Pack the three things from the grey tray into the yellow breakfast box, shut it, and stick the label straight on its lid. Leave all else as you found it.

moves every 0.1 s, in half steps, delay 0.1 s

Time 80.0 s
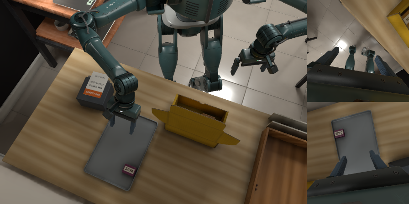C566 R468728323484591462408500539070e437682408 L591720383500600500401500489110e660678414

R536518405
R539522411
R532530435
R520534463
R510524485
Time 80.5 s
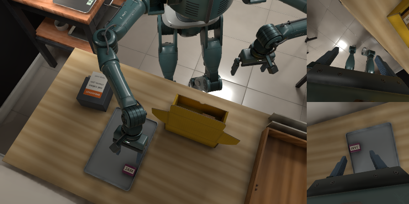C566 R475734299483591461408500540070e458684391 L592720383500600500401500489110e660678414

hold
R503502500
hold
R500502500500500500497
R500512494500500500496
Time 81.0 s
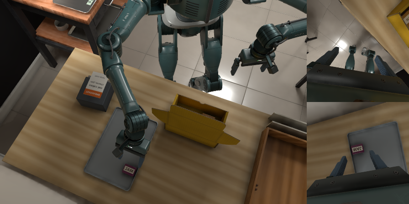C566 R476737297483590461408500539070e460686390 L592720383500600500401500489110e660678414

R497528489500500500497
R496538484500498500500
R494544483
R496540484500498500500
R496534487
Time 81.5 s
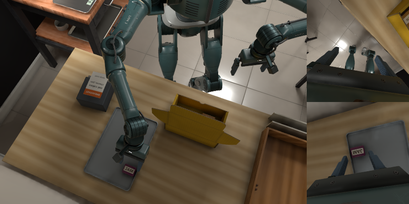C566 R475744295484591461408500539063e464690388 L592720383500600500401500489110e660678414

R499518490
R500506497
hold
R499498501500500500497
R499498499500500500496
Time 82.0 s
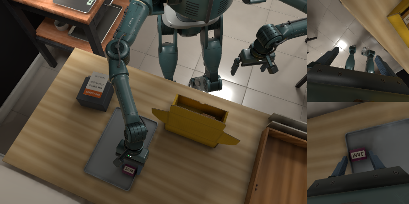C566 R475750292484591461408500538063e467693387 L592720383500600500401500489110e660678414

R500500500
R500500500500500500497
R500500500
R500500500500500500497
hold
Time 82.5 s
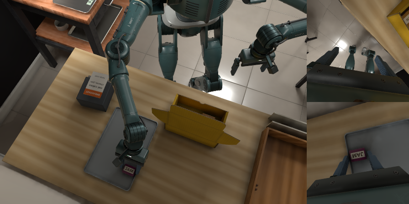C566 R475749292484591461408500538056e467692387 L592720383500600500401500489110e660678414

R500500500500500500497
hold
R500500500500500500497
R500500500
R500500500500500500497
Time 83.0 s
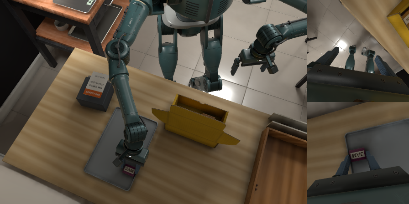C566 R475750292484591461408500538048e467692387 L592720383500600500401500489110e660678414

hold
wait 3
R499478504
R494454511
R484440532
R476436552
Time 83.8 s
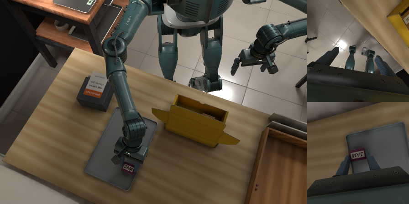C566 R474745294484591461408500538047e465690388 L592720383500600500401500489110e660678414

R467440569
R466450579
R467454586
R475456589
R495460592e443482562
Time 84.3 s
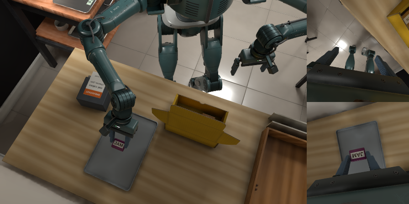C566 R466728315484590460408500538047e443683402 L592720383500600500401500489110e660678414

R514468593
R535478592
R552486587
R565492580
R570498574
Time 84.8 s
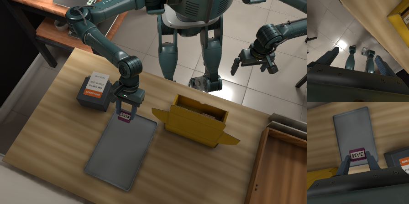C566 R472721337484590460408500538047e432680415 L592720383500600500401500489110e660678414

R573502571
R579502568
R587500557
R590500543e548478449
R597502522e561476440
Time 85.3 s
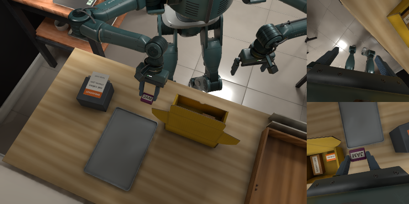C566 R496721357484590460408500538047e435679411 L592720383500600500401500489110e660678414

R599502498e575480434
R599502478
R595500465
R589504460
R581510460
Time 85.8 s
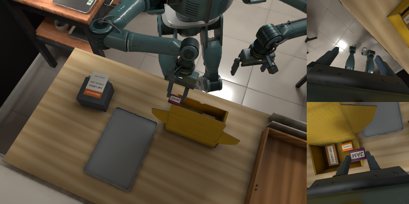C566 R523721353484591461408500538047e456674394 L592720383500600500401500489110e660678414

R553520471
R527528485
R509520494
R503506497
hold
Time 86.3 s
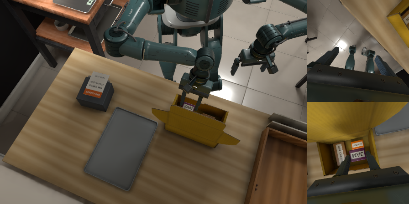C566 R533726347484591461408500538047e469675387 L591720383500600500401500489110e660678414

hold
R500516500
R500536500
R499556501
R499566501
R500570500
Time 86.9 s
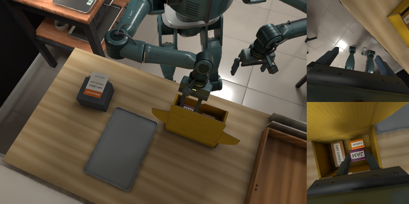C566 R533731347484591461408500538047e469679387 L592720383500600500401500489110e660678414

R500566500
R500552500
R500538500
R500520500
R500506500
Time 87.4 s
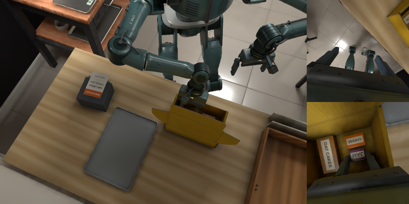C566 R533749347484591461408500538047e470687386 L592720383500600500401500489110e660678414

hold
hold
R500502500500500500510
hold
hold
hold
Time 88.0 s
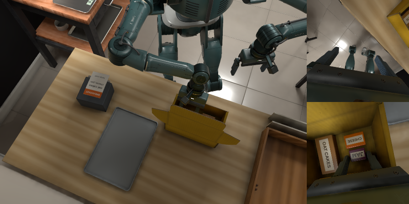C566 R533750347484591461408500538057e470687386 L592720383500600500401500489110e660678414

R499488501
R500470500
R500448500
R500428500
R500418500
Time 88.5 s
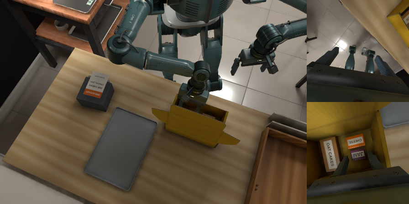C566 R533744347484591461408500538057e469684386 L592720383500600500401500489110e660678414

R501418499
R501432499
R500450500
R500470500
R500488500
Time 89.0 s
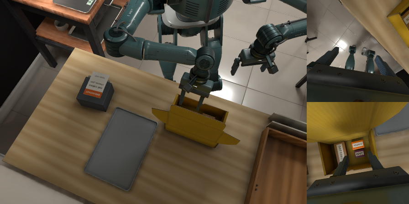C566 R533724347484591461407500538057e469675387 L592720383500600500401500489110e660678414

hold
hold
B500501498
B501504493
B503509486
R501500499 B505514479
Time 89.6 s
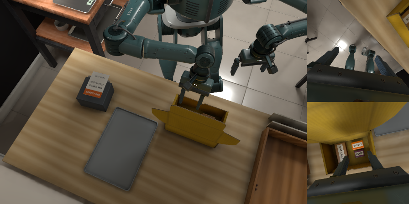C566 R532723348484591461408500539057e469674388 L591720382500600500401500490110e660678413

B506518472
B508522465
B509526459
B510529455
B511531451
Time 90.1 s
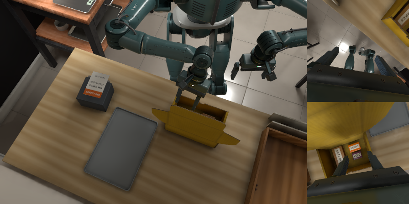C566 R528723348479591463413500549057e470674395 L591720375500600500400500501110e662678398

B512533448
B513535445
B514536443
B514536443
B513535443
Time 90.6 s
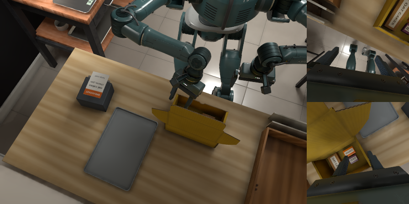C566 R521722349472591468425500566057e474674408 L588720364500600500402500522110e663678371

B513534445
B512533448
B511531451
B510528455
B509525460
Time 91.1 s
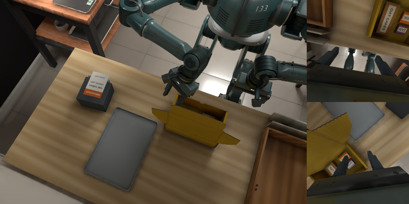C566 R515723353466591475440500580057e480674420 L583720353500600500409500541110e657678345

B507521466
B506517473
B505513480
B503509486
B501504493
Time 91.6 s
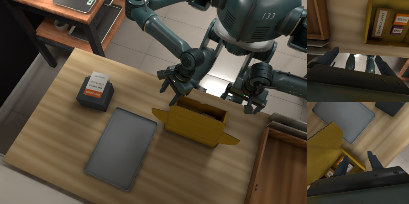C566 R511723355463591479451500587057e485674426 L579720347500600500415500552110e652678330

hold
hold
hold
R500500500
hold
hold
